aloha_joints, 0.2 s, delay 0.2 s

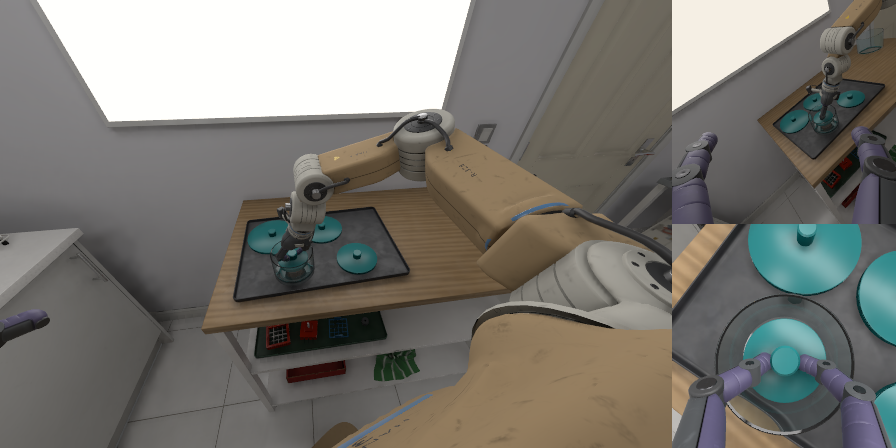R joints 101 30 -114 94 -58 -14 -121, 518 -237 977, 41 3 -91, 5 -100 -1, 22, tips 0 -18 146, 0 20 146. L joints 75 55 -25 142 -66 -3 -170, 378 126 1303, 56 -78 -30, -82 -44 -38, 126, tips 0 75 146, 0 -74 147. Torso joints 575. Base. Head -38 39. Camera 85 -53 1456, 61 -49 -63, -62 -78 0
[1.304, 0.963, -0.443, 2.476, -1.161, -0.047, -2.969, 1.00, 0.000, 0.075, 0.146, 0.000, -0.074, 0.147, 1.754, 0.525, -1.993, 1.634, -1.006, -0.237, -2.107, 0.17, 0.000, -0.018, 0.146, 0.000, 0.020, 0.146, 0.575, 0.000, 0.000, 0.000, -0.671, 0.674]

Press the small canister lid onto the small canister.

[1.305, 0.963, -0.444, 2.476, -1.161, -0.047, -2.969, 1.00, 0.000, 0.075, 0.146, 0.000, -0.074, 0.147, 1.759, 0.524, -1.991, 1.635, -1.011, -0.232, -2.104, 0.39, 0.000, -0.034, 0.146, 0.000, 0.035, 0.146, 0.575, 0.000, 0.000, 0.000, -0.670, 0.674]
